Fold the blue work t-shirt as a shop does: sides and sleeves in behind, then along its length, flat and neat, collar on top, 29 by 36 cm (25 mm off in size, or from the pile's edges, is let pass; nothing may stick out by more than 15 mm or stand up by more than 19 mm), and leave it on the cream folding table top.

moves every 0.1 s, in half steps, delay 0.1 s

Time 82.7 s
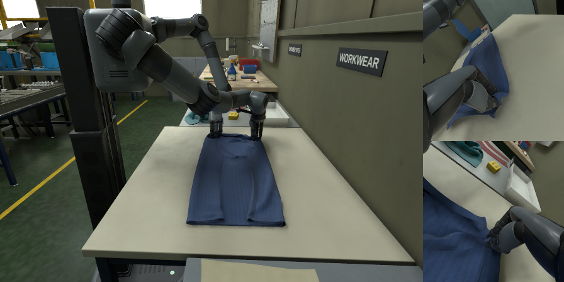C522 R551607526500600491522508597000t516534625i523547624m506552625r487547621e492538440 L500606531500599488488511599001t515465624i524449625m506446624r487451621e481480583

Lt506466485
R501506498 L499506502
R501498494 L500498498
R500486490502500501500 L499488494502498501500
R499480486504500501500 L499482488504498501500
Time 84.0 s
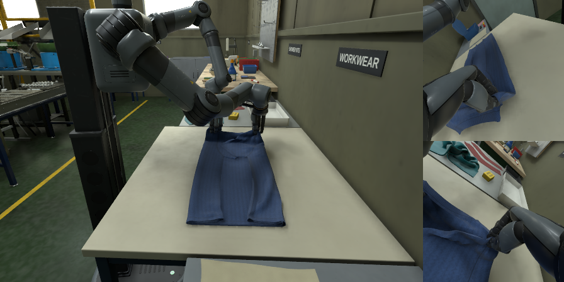C522 R550594516500600499522500598000t516535624i523547624m506552625r487547621e491542423 L500595521499600498488502599001t515465624i524450625m506446625r487452621e485466575

R497472464506500501500 L499474461508500498500e515466453
R497476464506500501500 L497476462508500498500
R499480463506500501500 L497480462508500500500
R497484464504500501500 L497482462
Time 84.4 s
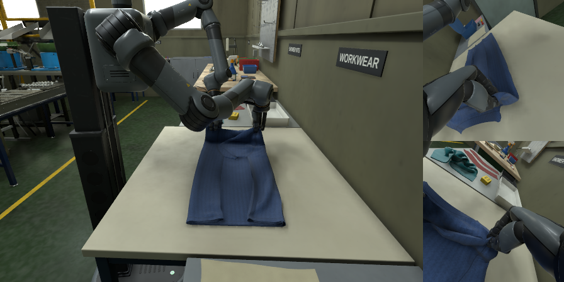C522 R550588509501600504522496597000t516535624i523547624m506552625r487547621e489543414 L499589513500600505488495599001t515465624i524450625m506446625r487452621e488458565

R497486462504500499500 L499484461504500499500
R497488464504500499500 L499488461506500499500
R498488467504500501500 L497490464
R499494478 L499492478502500500500
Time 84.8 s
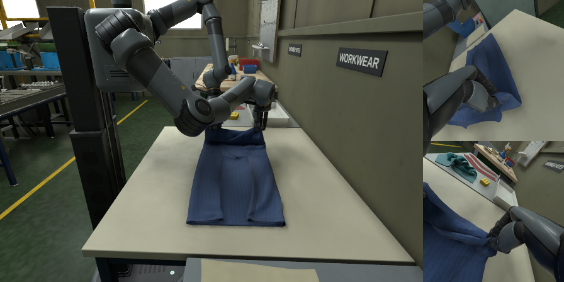C522 R549585501501600508522492597000t516535624i523547624m506552625r487547621e486543407 L498585505500600509488491599001t515465624i524450625m506446625r487452621e490454556

hold
hold
hold
hold
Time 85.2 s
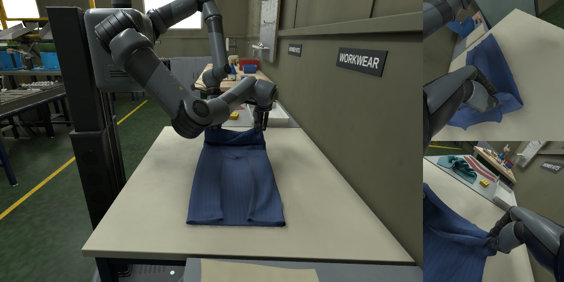C522 R549584498500600509522491597000t516535624i523547624m506552625r487547621e485543404 L498584502500599510488490599001t515465624i524450625m506446625r487452621e490453553

hold
hold
hold
R500500500
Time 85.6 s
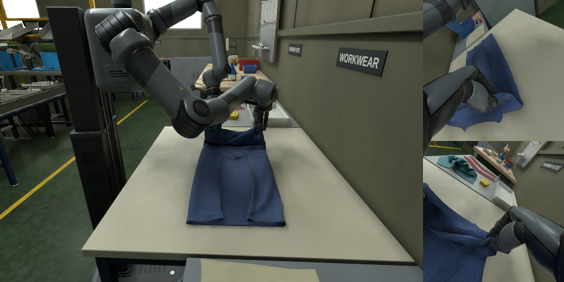C522 R549584498500600509522491597000t516535624i523547624m506552625r487547621e486543404 L498584502500600510488490599001t515465624i524450625m506446625r487452621e490453554

hold
L500500498
R499496488 L499498488502500500500
R498494476502500500500 L498494476504500501500
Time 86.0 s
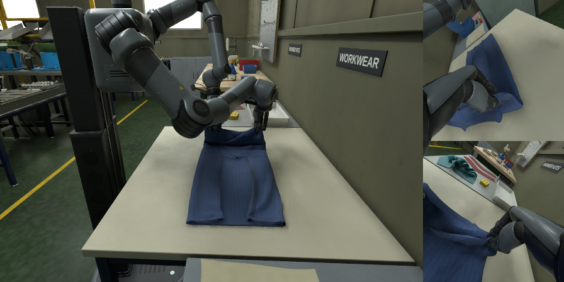C522 R549584498500600509522491597000t516535624i523547624m506552625r487547621e486543404 L498584502500600510488490599001t515465624i524450625m506446625r487452621e490453554

R498492467504500499500 L498490466504500501500
R497492462504500499500 L498490459504500499500
R497492462504500501500 L498494459504500499500
R497494464 L497494464504500499500
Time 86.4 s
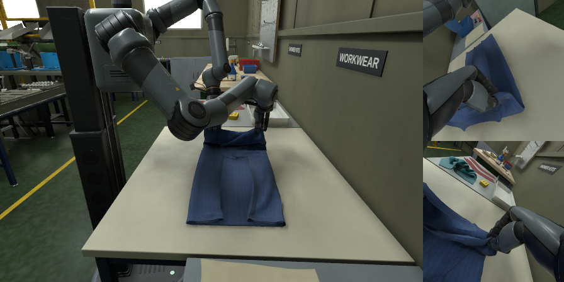C522 R548583491501599511522489597000t516535624i523547624m506552625r487547621e483543399 L498583496500599513488487598001t515465624i524450625m506446625r487452621e491451545

R498496466502500500500 L497494464504500499500
R498496466504500499500 L497496464504500499500
R498496466 L497498464504500499500
R498498467502500501500 L498496466
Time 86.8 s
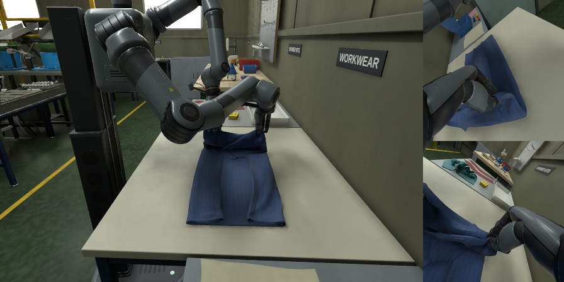C522 R548582484501599514522487597000t515535624i523547624m506552625r487547621e479543393 L497582488501599516488484598001t515465624i524450625m506446625r487452621e491449535

R499498480 L499498478502500500500
hold
R500500500
hold
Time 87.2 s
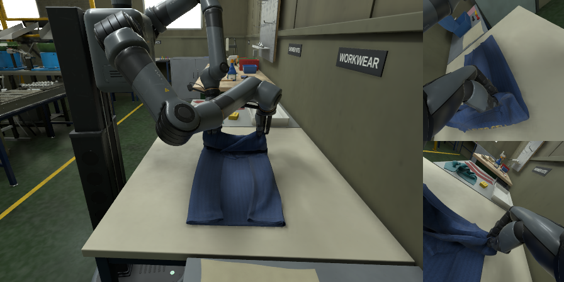C522 R548581479501599515523485596000t515535624i523547624m506552625r487547621e478542390 L497582483501598518487482598001t515465624i524450625m506446625r487452621e490448528

hold
hold
L500498500
L500498500
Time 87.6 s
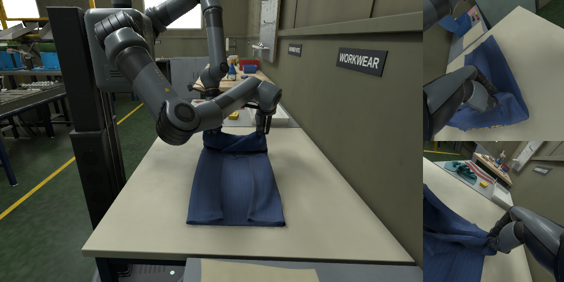C522 R548581479501599515523486596000t515535624i523547624m506552625r487547621e478542390 L497582483501598518487483598001t515465624i524450625m506446625r487452621e490448529

hold
hold
hold
B500500499
R499500502 L498500500 B500500498
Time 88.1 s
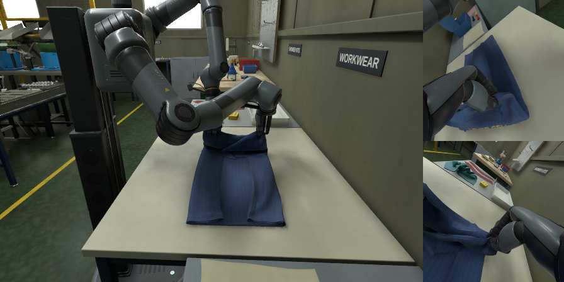C522 R548581479501599515523486596000t515535624i523547624m506552625r487547621e478542390 L497581483501598518487483598001t515465624i524450625m506446625r487452621e490448529

R499500504500498500500 L499500502 B500500496
R499500504 L499498504 B500500494
R499500506 L499498504500498500500 B500500492
R500500508500498500500 L499500504 B500500490
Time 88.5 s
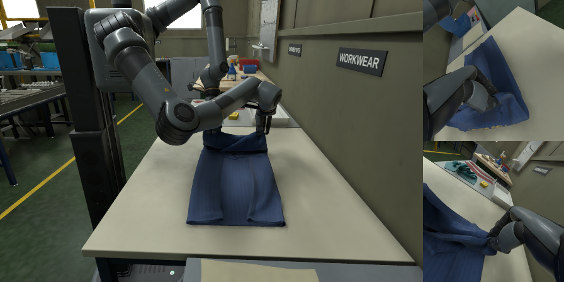C522 R548582478501599514523486596000t515535624i523547624m506552625r487547621e477542390 L497581483501598518488483598001t515465624i524450625m506446625r487452621e491448528

R501498512 L500500508500498500500 B500500488
R500498516502496500500 L500500510500496500500 B500500487
R499500521502494500500 L499500513500494500500 B500500486
R500500525500494500500 L497500515500494500500 B500500484
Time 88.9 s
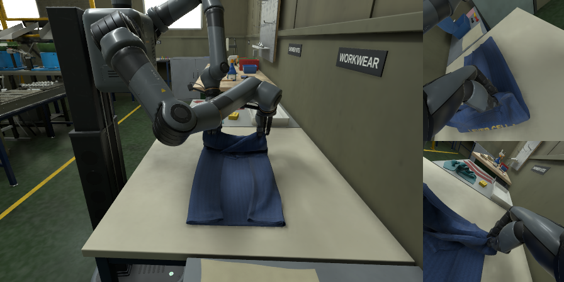C522 R548581477501599515524485596000t515535624i523547624m506552625r487547621e476542389 L497581481501598518489483598001t515465624i524450625m506446625r487452621e493448528

R500500527 L498500517500496500500 B500500483
R499500529500494500500 L498500519500494500500 B500500481
R499498531500492498500 L499500521500492500500 B500500480
R500498533500494500500 L499500521500494502500 B500500479
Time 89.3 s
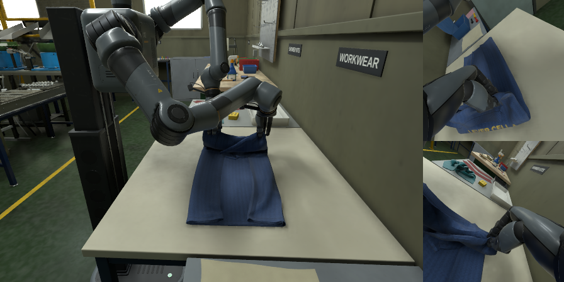C522 R548582475501599515525485596000t515535624i523547624m506552625r487547621e474542390 L497581481501598517490483598001t515465624i524450625m506446625r487452621e496449529

R501500537500494500500 L499500523500494502500 B500500479
R501500537500492500500 L497500523500492500500 B500500478
R499498539500490500500 L496500526502490500500 B500500477
R500500541500492500500 L498500525502490500500 B500500476
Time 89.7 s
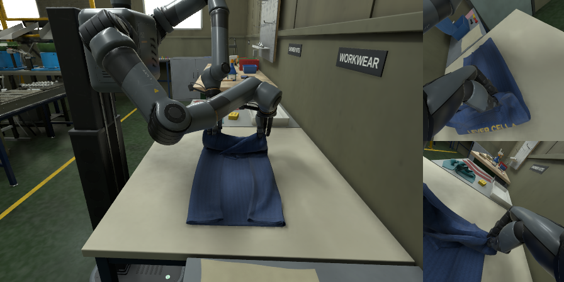C522 R548581474501599515526486596000t515535624i523547624m506552625r487547621e472542391 L497581480501598517491483598001t515465624i524450625m506446625r487452621e500450530

R500500543501492498500 L500500525500492500500 B500500476
R500500543502490500500 L498500527500492500500 B501500476
R500498543500490500500 L499500529500490500500 B501500476
R501498545500492500500 L499500529500490500500 B500500476
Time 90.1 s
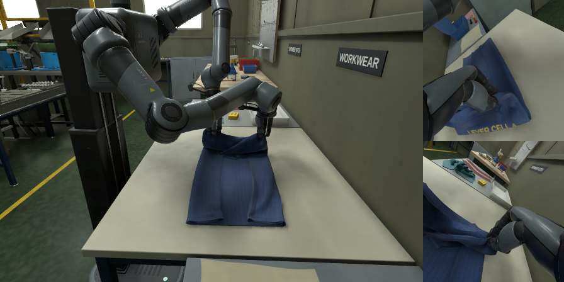C522 R548582474501599515526485595000t515535624i523547624m506552625r487547621e471541392 L497581479501598518491482598001t515465624i524450625m506446625r487452621e504450532

R501500545500492500500 L498500527500492500500 B500500477
R498498544500490500500 L494500528500492500500 B500500478
R500498543500490498500 L496500528500490500500 B500500478
R500500541500492500500 L498500525500490500500 B500500478
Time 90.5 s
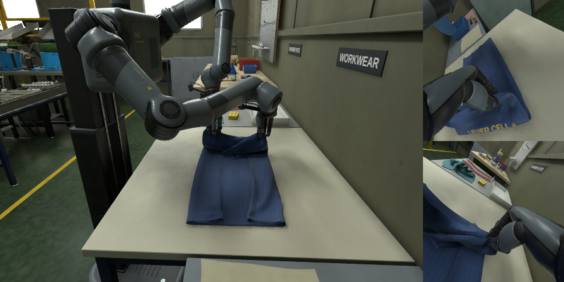C522 R548581474501599515526485595000t515535624i523547624m506552625r487547621e469540395 L497581480501598517492483598001t515465624i524450625m506446625r487452621e508452534

R499500539500492500500 L500500525500492500500 B500500479
R501500539500492500500 L498500525502492500500 B500500481
R499498539500492500500 L497500523502492500500 B500500482
R499498537500492500500 L499500523500492500500 B500500484
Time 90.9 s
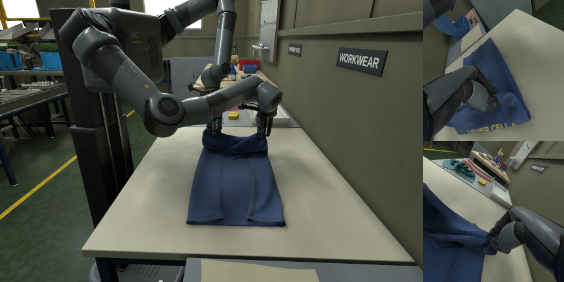C522 R548582474501599515526486596000t515535624i523547624m506552625r487547621e468539397 L497581480501598518491482598001t515465624i524450625m506446625r487452621e511453536

R500500533500492500500 L499500521500494500500 B500500485
R499500531502494500500 L499500521500494500500 B500500487
R500500527501494498500 L498500519500494500500 B500500488
R500500525500494498500 L497500515500494500500 B500500490
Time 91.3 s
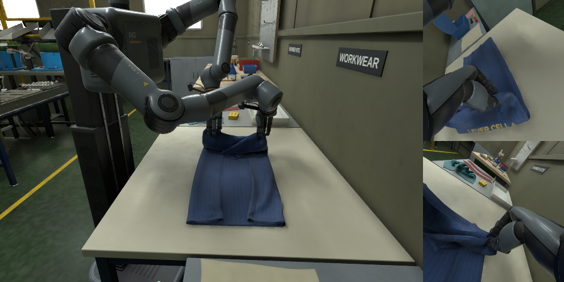C522 R548582475501599515525485596000t515535624i523547624m506552625r487547621e467538399 L497581481501598518490483598001t515465624i524450625m506446625r487452621e513454538

R499498523500496500500 L497500513 B500500491
R501498520 L499500513500496500500 B500500493
R500500516500498500500 L500500510500496500500 B500500495
R499500513500496500500 L500500508
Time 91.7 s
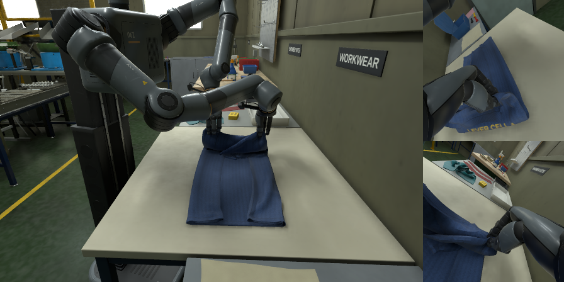C522 R548581477501599515524485596000t515535624i523547624m506552625r487547621e467537401 L497581481501598518489483598001t515465624i524450625m506446625r487452621e513455540

R498500511 L499500506500498500500
R500500508500498500500 L499500504
hold
R500498502
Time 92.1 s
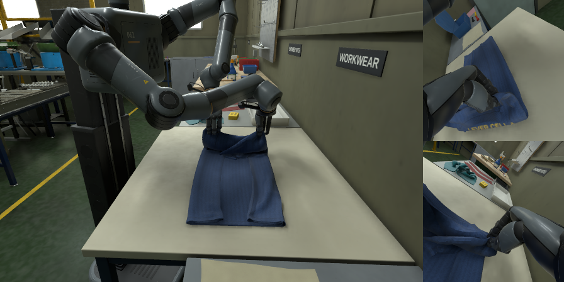C522 R548582479501599515523485596000t515535624i523547624m506552625r487547621e468537403 L497581483501598517488483598001t515465624i524450625m506446625r487452621e513455541

L500498500
hold
hold
hold
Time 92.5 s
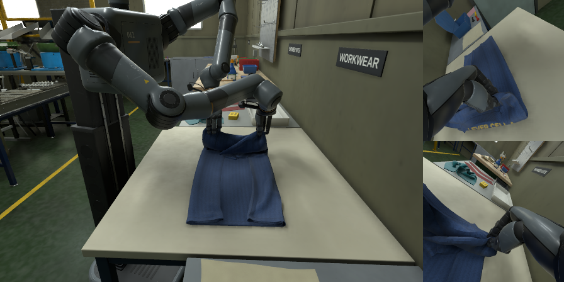C522 R548581479501599515522485596000t515535624i523547624m506552625r487547621e468536403 L497581483501598517488483598001t515465624i524450625m506446625r487452621e513455541

hold
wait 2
R498498490 L500500490
R497498480 L497498480502498500500e507506486
R497498472502500500500 L497498472e510508481
